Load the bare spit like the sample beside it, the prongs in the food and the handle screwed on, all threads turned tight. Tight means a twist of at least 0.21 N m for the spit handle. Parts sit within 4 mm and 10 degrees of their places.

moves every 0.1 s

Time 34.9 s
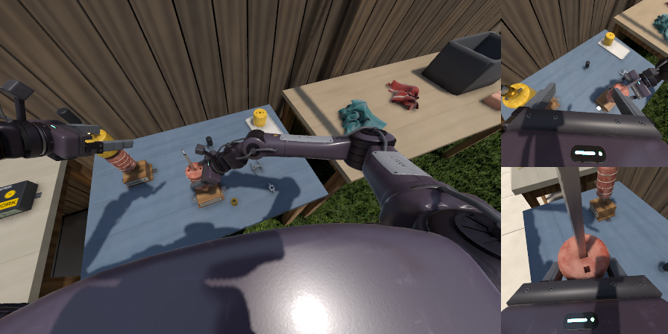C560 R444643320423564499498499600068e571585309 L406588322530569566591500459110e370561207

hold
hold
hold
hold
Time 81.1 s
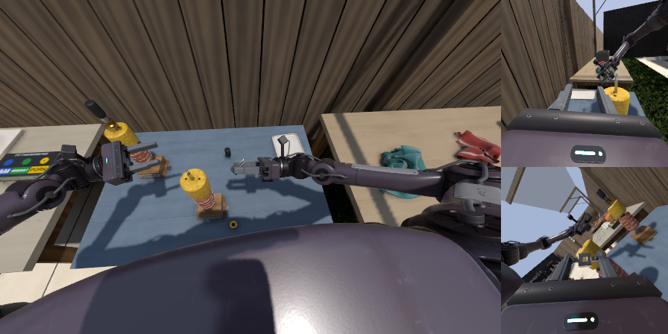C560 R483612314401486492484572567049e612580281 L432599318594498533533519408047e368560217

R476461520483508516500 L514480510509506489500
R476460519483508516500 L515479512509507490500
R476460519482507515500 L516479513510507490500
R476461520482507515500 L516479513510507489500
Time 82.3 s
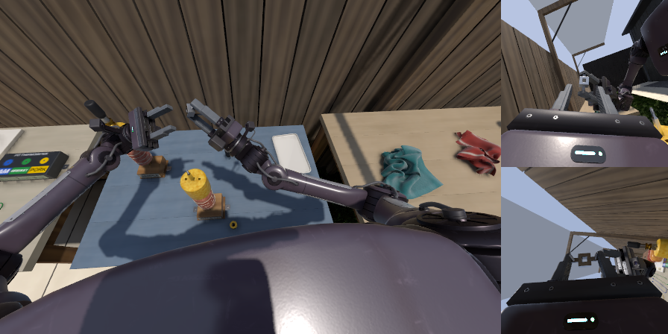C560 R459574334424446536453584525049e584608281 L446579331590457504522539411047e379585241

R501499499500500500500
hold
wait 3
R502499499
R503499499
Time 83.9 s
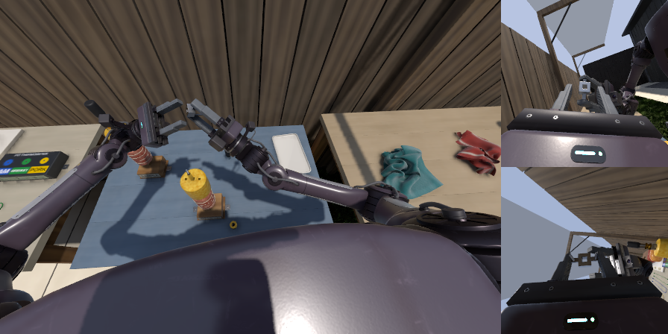C560 R459574334424446536453584525049e584608281 L455575332590457503522539411047e379586243

L520491499
L513493499
L507496499
hold
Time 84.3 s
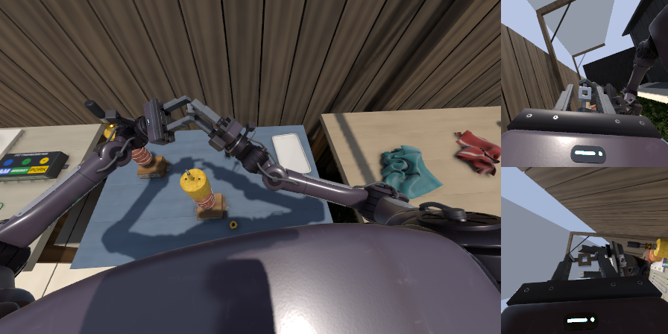C560 R459574334424446536453584525049e584608281 L460573332590457503522539411042e380586245

hold
L501500499500500500460
L501500499500500500460
L501499499500500500472
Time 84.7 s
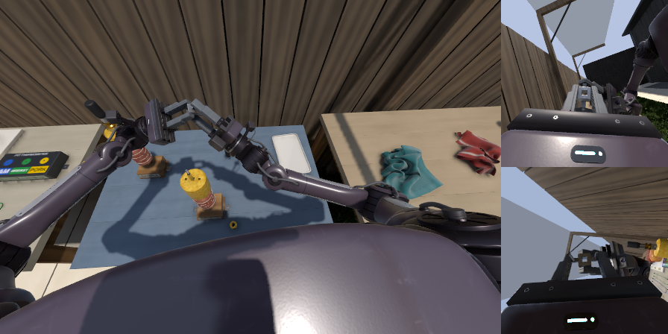C560 R459574334424446536453584525049e584608281 L460573332590457503522539411024e380586245

hold
hold
hold
R501499499500500500519
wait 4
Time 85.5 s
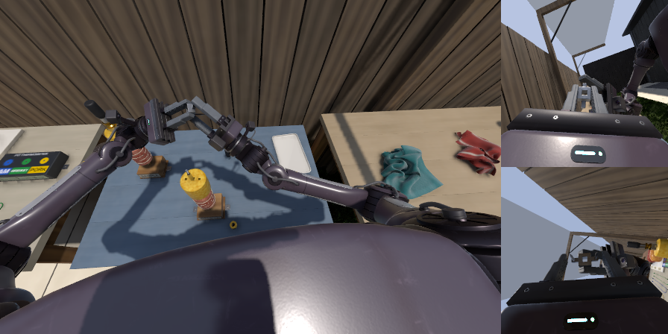C560 R459574334424446536453584525068e584608281 L460573332590457504522539411024e380586245

hold
R508504496
R518511491
R525516487 L496500497498499505500
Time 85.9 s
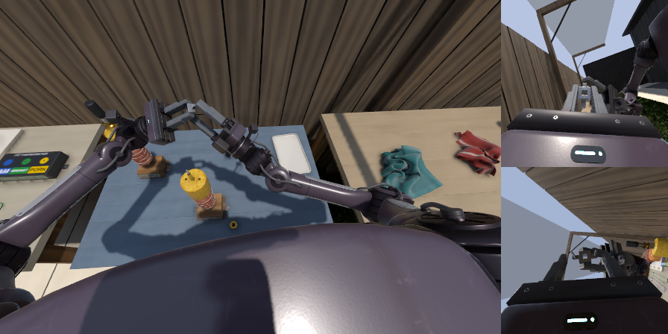C560 R463577332424447537453585525068e588608279 L460573332590457504522539411024e380586245

R528518486 L486502495494499514500
R523515487 L480505493491499520500
R514509491 L480508491490499522500
R507504496 L484512489490498522500
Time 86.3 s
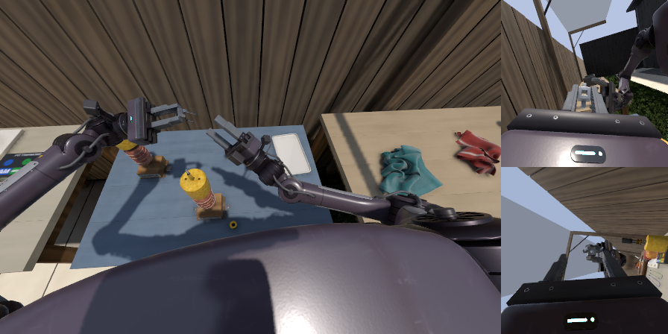C560 R472583328424447537453585525068e595605273 L452575329598482509515533407024e372571239

L487514487490498522500
L490515484489499522500
L491516483489499521500
L491516482490499521500
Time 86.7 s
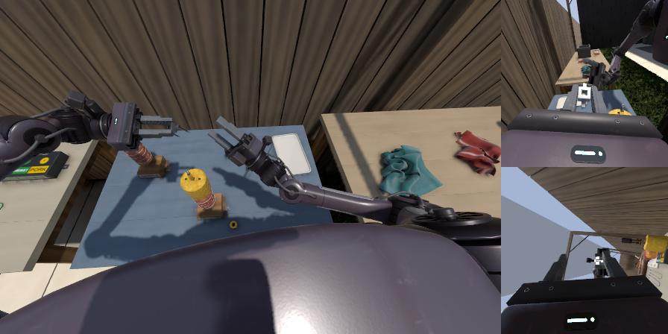C560 R473584328424447536453584525068e596605273 L447582323598516512509520402024e368559232

L491516482490499522500
L490516482490499522500
L490516482490499522500
L491513484491499519500
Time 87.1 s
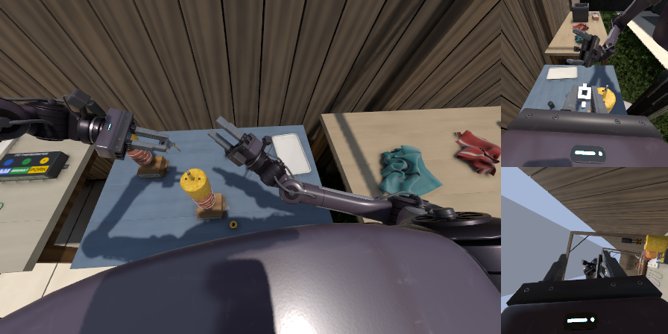C560 R473584328424447536453584525068e596605273 L442590316587549509506507400024e368553231

L493509487493499514500
L496506491495500509500
L499503496497500505500
L500500498
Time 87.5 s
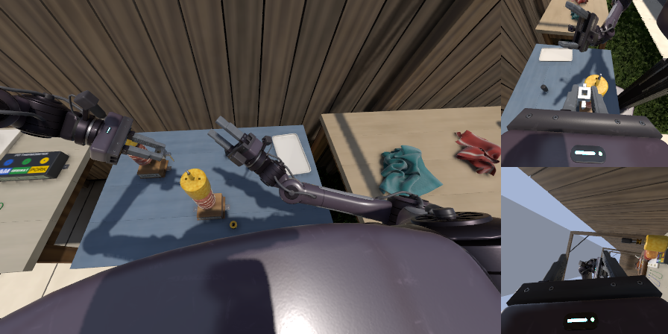C560 R473584328424447536453584525068e596605273 L439593312578562505506500400024e368552233

hold
L501499499
hold
hold
L516484492500502500500
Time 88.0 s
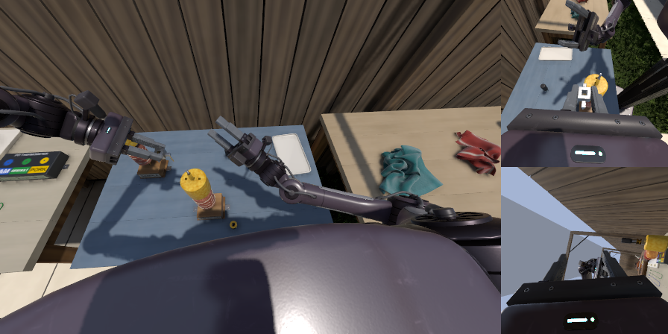C560 R473584328424447536453584525068e596605273 L439593312578562505506500400024e368552233

L530470484500503500500
L538475479501503501500
L539490479
L527509486
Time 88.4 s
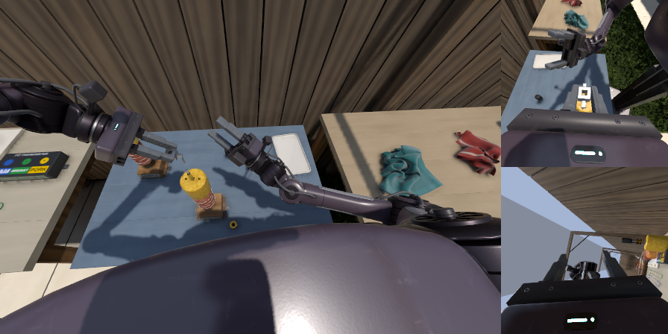C560 R473583328424446536453584525068e596605273 L454585304577563503503501400024e368551233

L512522494
L503526498
L501523499
L501518499
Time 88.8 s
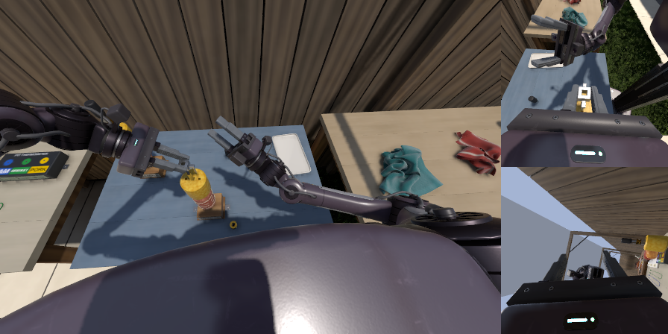C560 R473584328424447537453585525068e596605273 L457595303578563502503501400024e368554232

L501513498
L501507499
hold
R501500499
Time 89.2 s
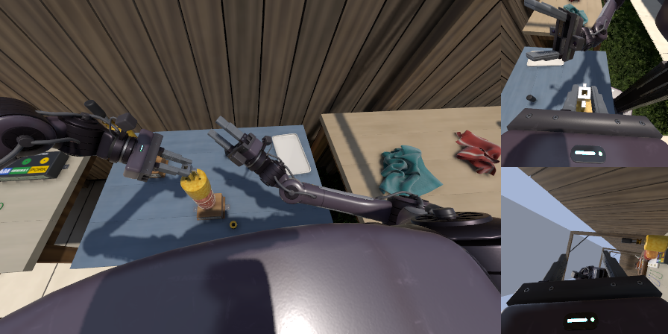C560 R473584328424447536453584525068e596605273 L457599303578563503503501400024e368555233

hold
hold
L501509498
L501519499
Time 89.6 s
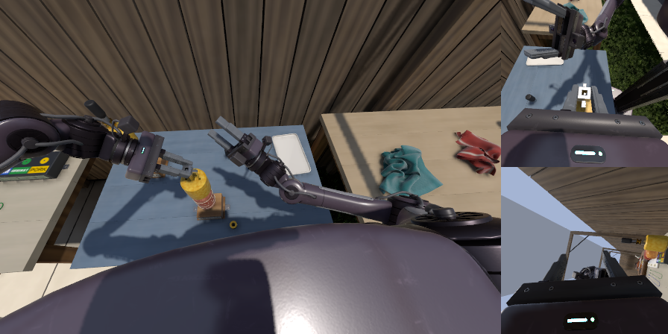C560 R473584328424447536453584525068e596605273 L457602303578563502503501400024e368555233

L500523499
L500522499
L501517499
L501510499
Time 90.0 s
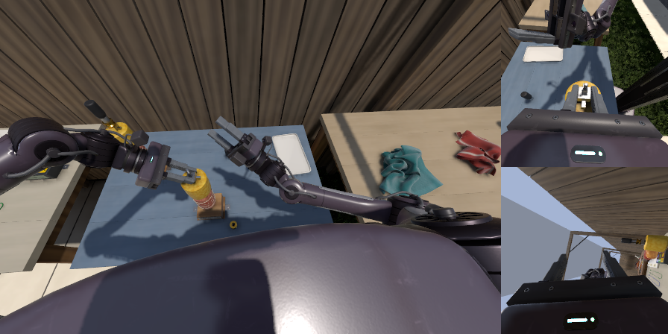C560 R473584328424447537453585525068e596605273 L457610303578563502503501400024e368557233

L501504499
L501501499
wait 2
L501500499500500500518
hold
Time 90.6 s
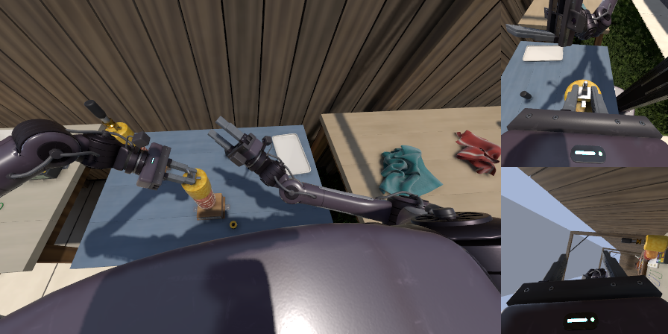C560 R473584328424447537453584525068e596605273 L457611303578563502503501400024e368558233

hold
hold
hold
hold
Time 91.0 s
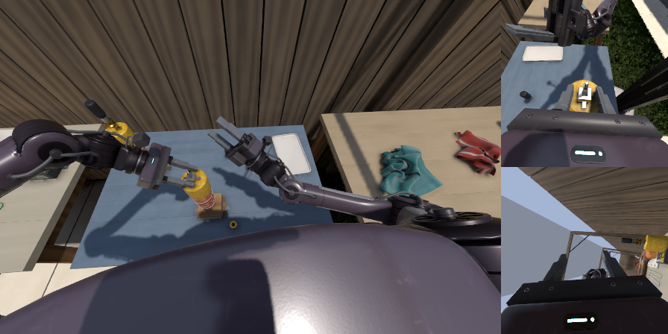C560 R473584328424447537453584525068e596605273 L457611303578563502503500400042e368558233

R502502497501500499497e501496504 L498498499500500500504
R504514490507498493500 L481492499
R505527482514496486500 L464486500500499500500
R507534478517495483500 L459484504500496500500
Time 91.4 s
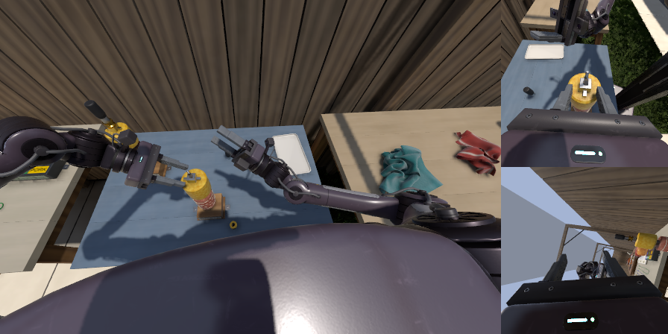C560 R474590324417452529461586533068e600601275 L449608303578563503503500400046e368555229

R507535478517494482500 L462485511500493500500
R507536478516494482496 L467486523499487501500
R508537479516495482494 L472487534499482501503
R508536480517495482500 L477488539500479501500
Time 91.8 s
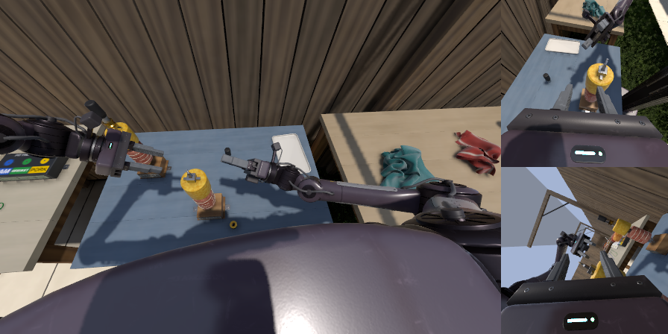C560 R477607315405471512481583552059e607591277 L433602313576563517522500403046e367553225

R508535479517494483500 L480488540500477501500
R509536478516494483500 L483486539500476501500
R509537479516495482500 L488485538500476501500
R508537480517495482500 L494484536500476501500e500497509
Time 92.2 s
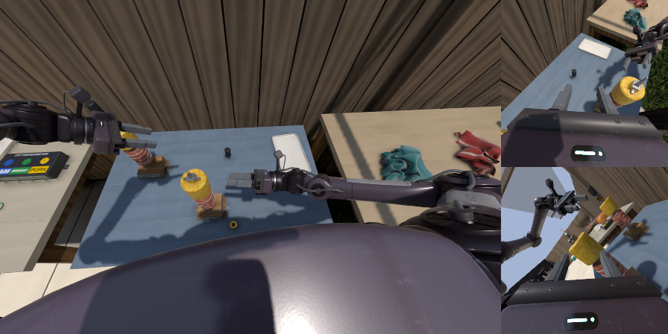C560 R480623306400496500497570571059e611584278 L425597331564564542555499416049e367553226

R508537480517494482497 L498484535500476501500
R509537481516494482500 L501483534500477501500
R509536481516495482500 L502483531500478501500
R508536481517495482500 L502487522500483501500
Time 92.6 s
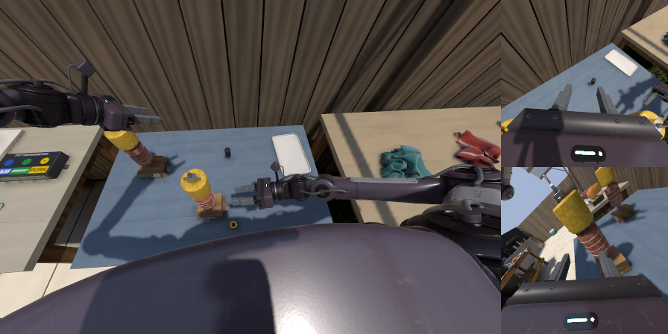C560 R484640297403524494507549587056e612581279 L424590346545565561580500441049e368553233

R508536481517495483500 L502492512500490501500
R509537481516495483500 L501496504
R509536481516495482500
R509535482516495482500
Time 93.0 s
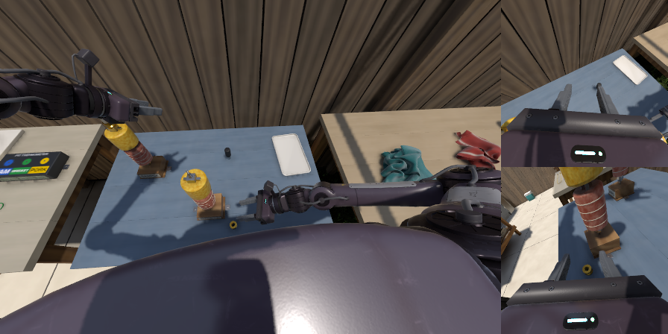C560 R487656290413550497509523597056e611582279 L424588349539566564586500448049e368553236

R509535483516495483500e493508505 L501500499500500500500
R508528487513496486500 L501500499
R505518491508497490500
R503510494504498495500
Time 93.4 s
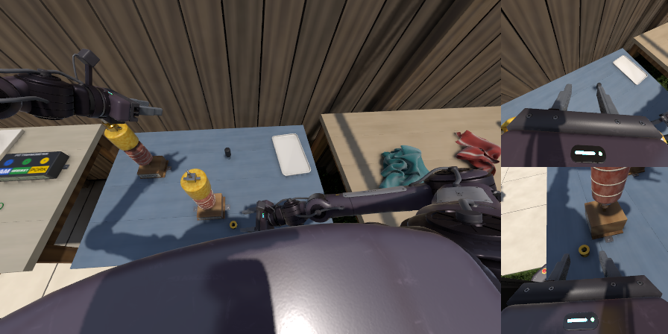C560 R491668284426567503506502600056e609585281 L425588350539566564586500448049e368553237

R502504497502500498500
R501501499501500499500
hold
hold
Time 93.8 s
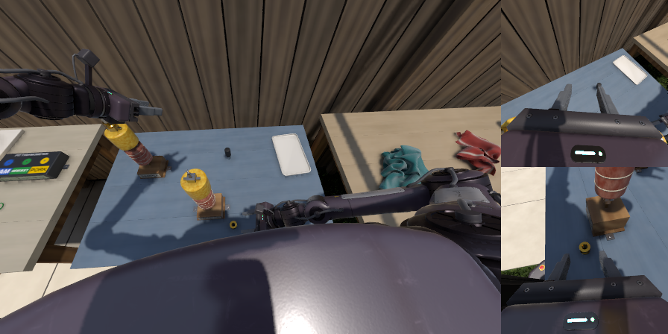C560 R491670283427569504505500600056e608586281 L425588350539566564586500448049e368553237

hold
R501499499
R499501499
R490512500
R480523501
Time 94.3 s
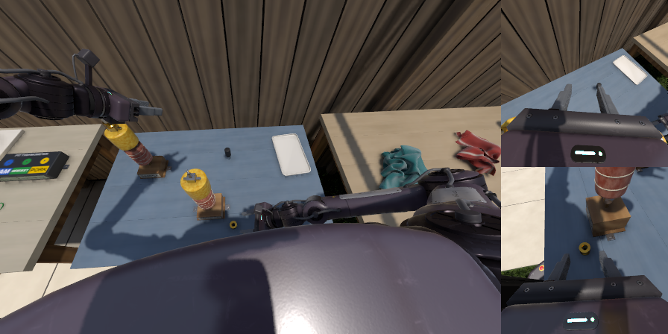C560 R489672284427569504505500600056e606588282 L424588350539566564586500448049e368553237

R476526501
R478524500500500500491 L500499499
R483518500
R488511500
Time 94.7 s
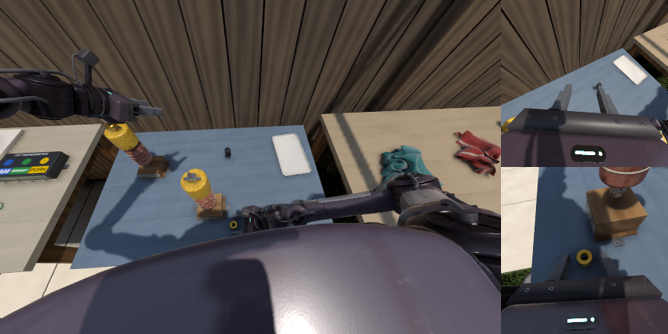C560 R479682284427569503505500600056e597598284 L425588349539566564586500448049e369553236

R495505499
R499501499
hold
R501499500500500500460
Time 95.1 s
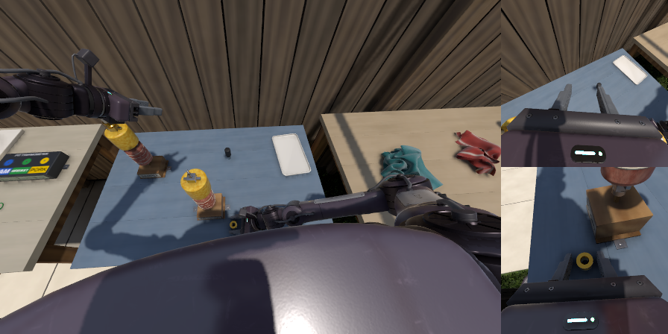C560 R478684284427569503505500600047e595599284 L424588349539566564586500448049e369553236

R501499500500500500460
R501500499500500501467
R501500499
R501500499500500500500
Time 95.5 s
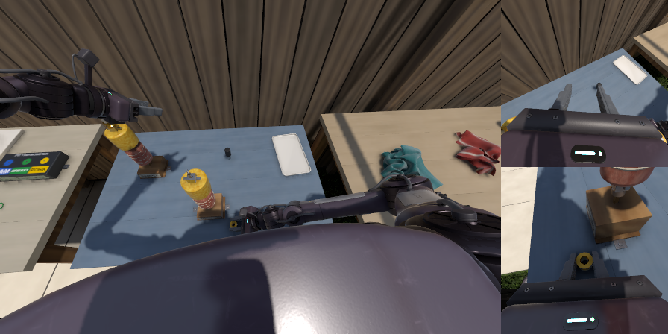C560 R478684284427568503505500600028e595599284 L424588349539566564586500448049e369553236

hold
hold
R501482499
R501463500
R501454504500499500500
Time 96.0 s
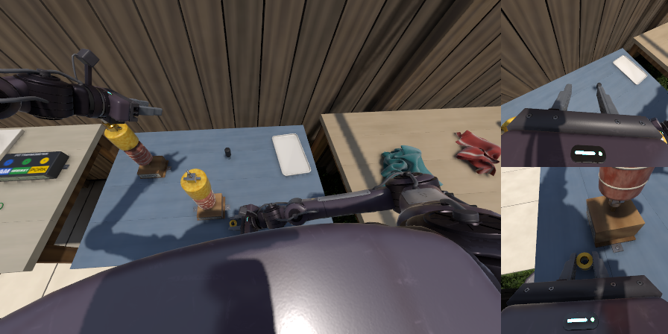C560 R478676284427568503505500600028e598596285 L424588349539566564586500448049e369553236

R501454508500498500500
R501453512500496500500
R502451515500495500500
R503451517500495500500
